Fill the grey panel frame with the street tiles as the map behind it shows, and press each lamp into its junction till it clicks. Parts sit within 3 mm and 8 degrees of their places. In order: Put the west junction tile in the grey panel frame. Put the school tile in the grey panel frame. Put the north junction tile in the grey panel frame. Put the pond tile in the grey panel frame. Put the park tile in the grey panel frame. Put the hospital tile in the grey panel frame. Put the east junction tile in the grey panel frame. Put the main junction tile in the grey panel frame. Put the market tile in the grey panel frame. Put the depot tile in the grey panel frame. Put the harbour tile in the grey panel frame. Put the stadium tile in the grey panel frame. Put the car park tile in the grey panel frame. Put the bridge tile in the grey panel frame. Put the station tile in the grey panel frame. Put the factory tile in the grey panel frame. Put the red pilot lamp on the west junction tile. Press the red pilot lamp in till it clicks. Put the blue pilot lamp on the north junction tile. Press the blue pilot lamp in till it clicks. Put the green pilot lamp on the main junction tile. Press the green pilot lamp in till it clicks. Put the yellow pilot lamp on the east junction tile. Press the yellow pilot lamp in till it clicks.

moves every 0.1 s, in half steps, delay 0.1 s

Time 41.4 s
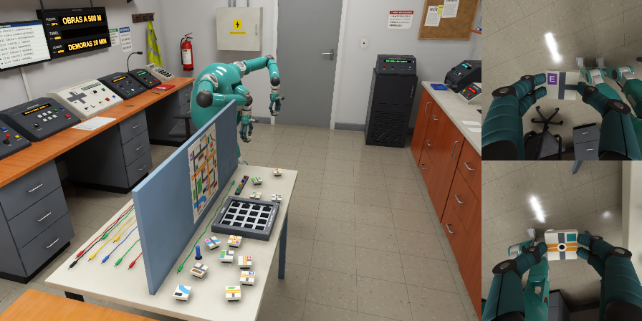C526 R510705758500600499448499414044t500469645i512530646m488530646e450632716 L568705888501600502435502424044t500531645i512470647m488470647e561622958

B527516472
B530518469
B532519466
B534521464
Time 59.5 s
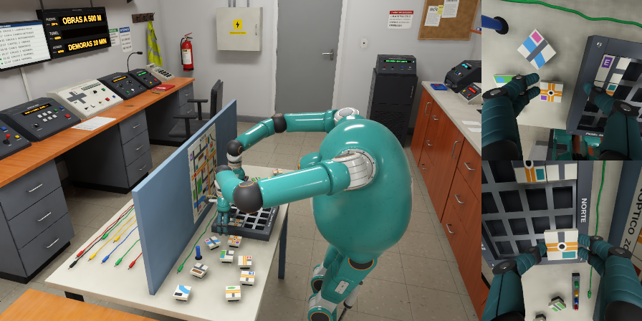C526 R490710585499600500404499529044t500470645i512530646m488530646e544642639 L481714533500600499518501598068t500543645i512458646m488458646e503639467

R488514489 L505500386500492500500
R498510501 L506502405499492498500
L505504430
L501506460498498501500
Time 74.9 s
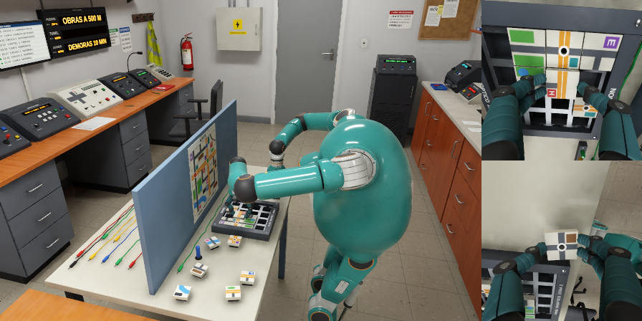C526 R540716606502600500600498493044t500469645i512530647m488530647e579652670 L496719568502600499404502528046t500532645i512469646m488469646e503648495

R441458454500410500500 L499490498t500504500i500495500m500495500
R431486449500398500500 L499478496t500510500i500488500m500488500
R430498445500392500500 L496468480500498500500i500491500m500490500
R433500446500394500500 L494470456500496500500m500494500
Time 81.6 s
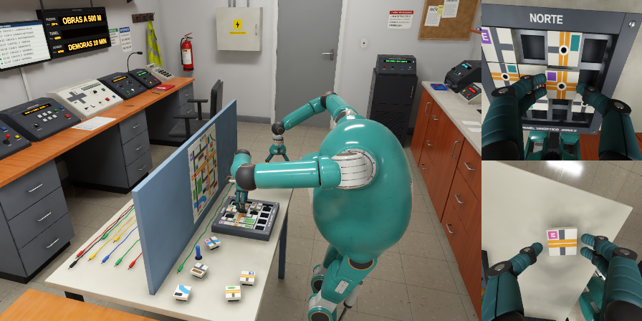C526 R549722676501600500600499505058t500462645i512537646m488537646e614628682 L500717579499600498529502596044t500530645i512470646m488470646e504644507

Rt500505500i500495500m500495500 L500508500
Rt500505500i500495500m500495500
Rt500505500i500495500m500495500
Rt500501500i500500501m500500501
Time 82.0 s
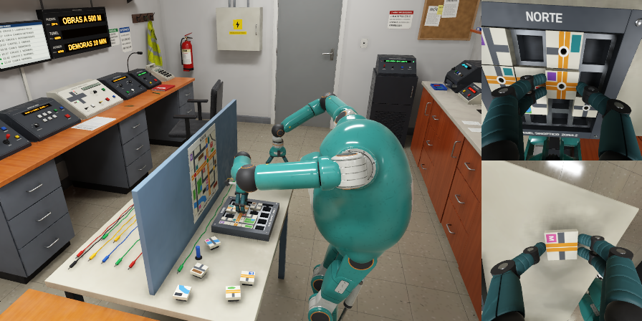C526 R550725676501600500600498505047t500468645i512531647m488531646e614629682 L500719579499600498529502596044t500530645i512470646m488470646e504645507

Rt500505499i500497499m500497499
Rt500510497i500493498m500493498
Rt500514496i500489497m500489497
Rt500513497i500490498m500490498
R500496500t500513497i500489498m500490498 Lt500490498i500508499m500508499
R500474500500498500500 L500502500t500497500i500503500m500503500
R499448496500494500500 Lt500501500i500499500m500499500
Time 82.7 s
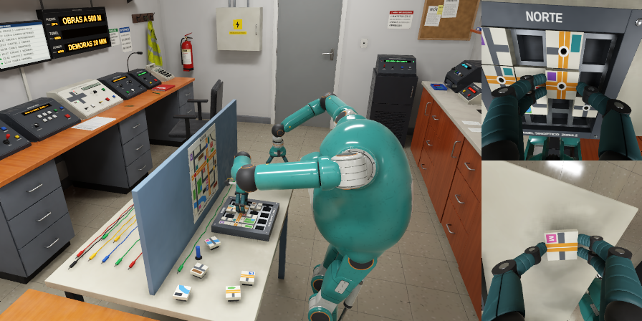C526 R550724676502600500600498505044t500469645i512530646m488530646e614629682 L500719579499600498529502596044t500531645i512470646m488470646e504645507

R491430476500478500500i500490498 Lt500502500i500498500m500498500
R481426449500456500500 L500500500t500503500i500496500m500496500
R469450420500432500500 L500488500t500504500i500495500m500495500
R462482395499416498500 L499474496t500510500i500488500m500489500
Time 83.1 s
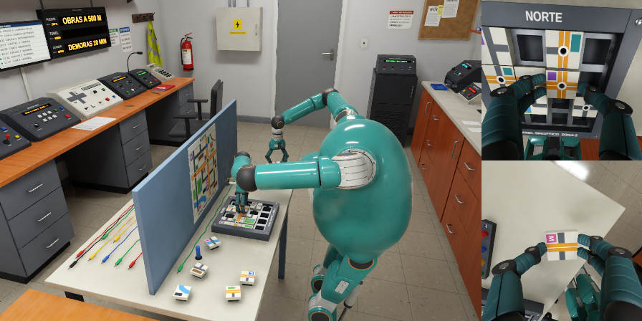C526 R547710669501600501596499528044t500469645i512530646m488530646e615623681 L500719579499600498529502596049t500534646i512467646m488467646e505645508

R458500383499410498500 L489464476500504500500i500491500m500491500
R456502382500408500500e421538491 L475464449500510500500i500494500m500494500
R456500382500408500500 L459476416500510500500
R456500382500408500500 L450492391500508500500
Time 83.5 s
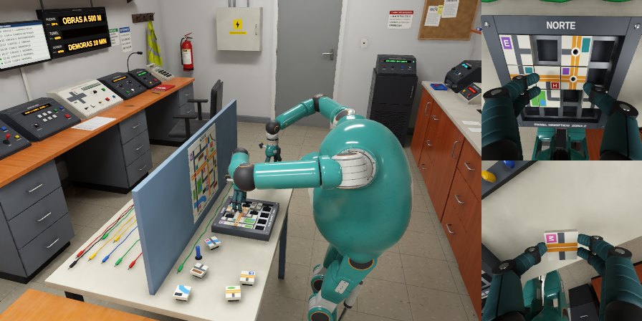C526 R538709644501600502557498582044t500469645i512530646m488530646e602630681 L496712572499600498533502594067t500543646i512458646m488458646e502641502

R458500381500410500500 L447500380499506498500
R458500381498410501500 L447502380499506498500
R456500384498408501500 L445500381500506500500
R456502384500408500500 L445500381500506500500
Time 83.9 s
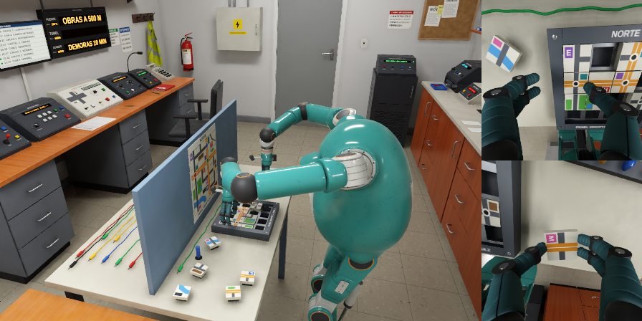C526 R528709619500600501493499600044t500469645i512530646m488530646e582639674 L485712547499600498538502593068t500543646i512458646m488458646e501638479

R456500384500408500500 L445500381500506500500
R458500383500408500500e405508423 L445502381500506500500
R458500383499408502500e412502417 L446500378500506500500
R459502387499412502500 L447500380500506500500
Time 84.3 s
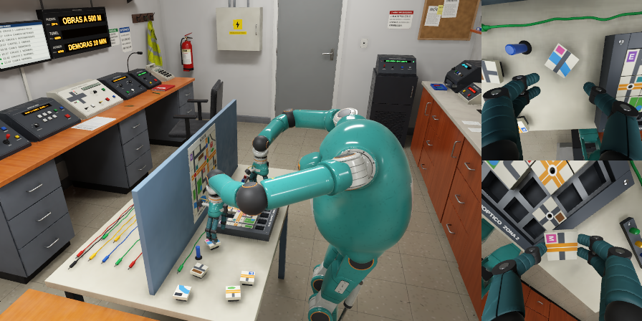C526 R519709594499600501431498572044t500469645i512530646m488530646e560643659 L473712521499600499542501591068t500543646i512458646m488458646e505635459

R465504406500426500500 L445500381500506500500
R473508429500444500500 L446500384500506500500
R485512461498468501500 L455506401498506501500
R494514487498488501500 L466514424
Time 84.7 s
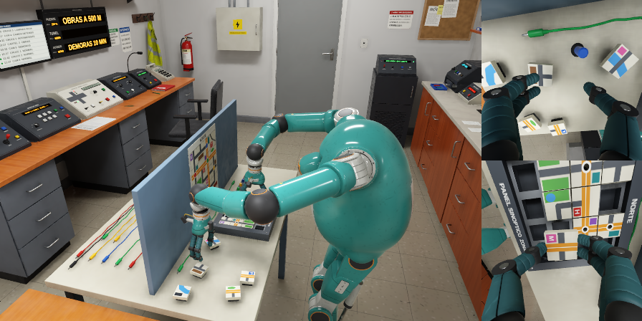C526 R512710575499600501405499530044t500469645i512530646m488530646e546644643 L461712496499600499546501589068t500543646i512458646m488458646e511633445

R500510500 L482518457498502501500
L494516485500502500500
L499510498
L500504500
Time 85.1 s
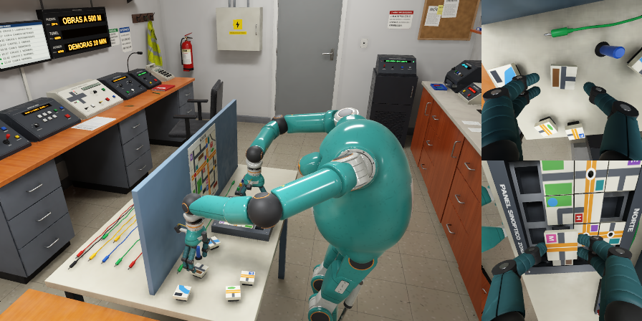C526 R512712575499600500404499528044t500469645i512530646m488530646e546645641 L457715488499600499548501588068t500543646i512458646m488458646e513634443

hold
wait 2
R500516500500498500500 L501512502t500495500i500505500m500505500
R501532502 L501522504
R501536502 L502530501t500495500i500505500m500505500
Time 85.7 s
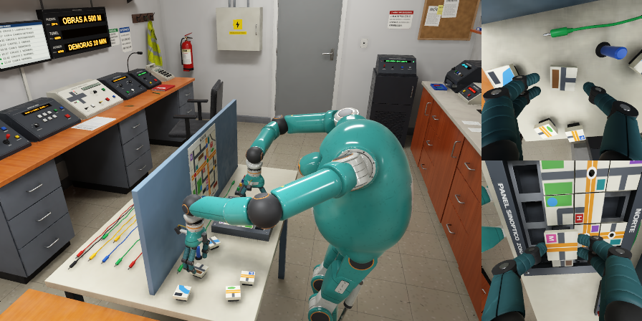C526 R512714575499600500404499528044t500469645i512530646m488530646e546645641 L458717488499600499548501588064t500541646i512460646m488460646e513635443

R500530500 L501530502t500495500i500505500m500505500
R502522499 L502526499t500495500i500505500m500505500
R500516500 L502516499t500495500i500505500m500505500
R500508500 L500506500t500495500i500505500m500505500
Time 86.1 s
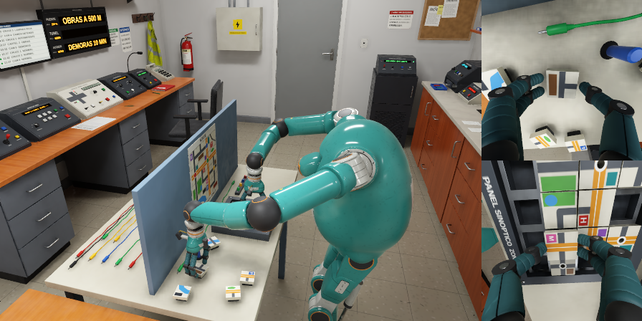C526 R512720575499600500404499527044t500469645i512530646m488530646e547649641 L458723488499600499547501588053t500535646i512466646m488466647e512638444

Lt500495500i500505500m500505500
Lt500495500i500505500m500505500
Lt500499500i500501500m500501500
Lt500494498i500503499m500504499
Lt500489497i500507498m500507498
Lt500486496i500510498m500510498
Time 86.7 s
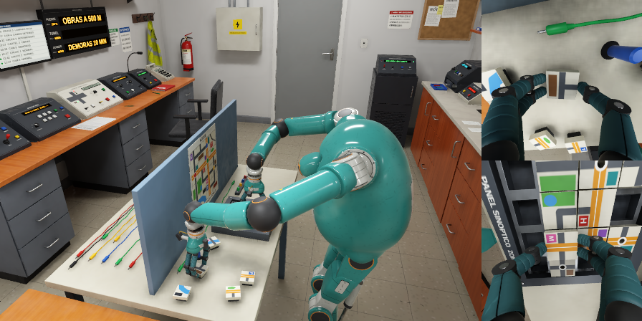C526 R512720575498600500404498527044t500469645i512530646m488530646e547649641 L458723488499600499548501588046t500532646i512469647m488469647e512639444

hold
Rt500510498i500492499m500492499 L500494500t500487497i500511498m500511498
R500504500t500503500i500497500m500497500 L498472501500498500500
Rt500499500i500501500m500501500 L499444504500494500500
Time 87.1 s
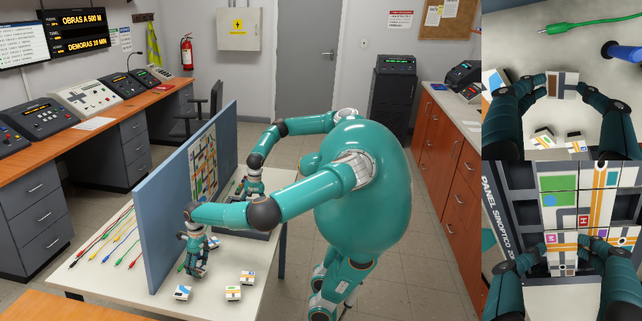C526 R512720575498600500404498528044t500469645i512530646m488530646e547649641 L458723488499600499547501588044t500531645i512470646m488470646e512638444

Rt500498500i500502500m500502500 L508422527500480500500
R500500500t500498499i500504500m500504500 L515420554500462500500e491458513
R500488500t500497499i500505500m500505500 L525448588500444500500
R503472503t500490500i500511500m500511500 L535482615500430500500
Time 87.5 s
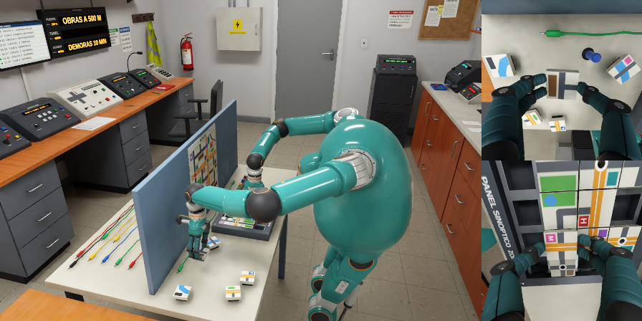C526 R512720575498600500404498528049t500466645i512532646m488532646e547649641 L460707496499600499528501596044t500531645i512470646m488470646e512631444

R514464521499512498500t500491500 L540502626498422499500
R527460542499524498500t500494501 L537500629500422500500
R548468572501534498500i500503500 L537500629500422500500
R562476594500540500500 L539500628500422500500
